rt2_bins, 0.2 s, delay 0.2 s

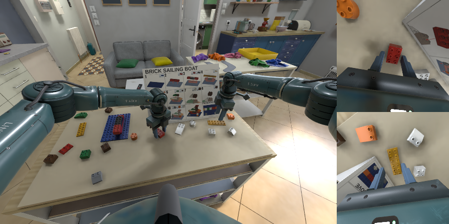R 605 -275 68, 0 1 -100, -100 2 0, 45. L 513 41 33, -1 -1 -100, 72 -70 0, 45. Base. Head 0 40. Camera 114 0 504, 76 0 -64, 0 -100 0

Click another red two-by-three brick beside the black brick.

0 128 128 128 128 128 128 151 128 128 128 128 128 128 247 128 128 128 128 128
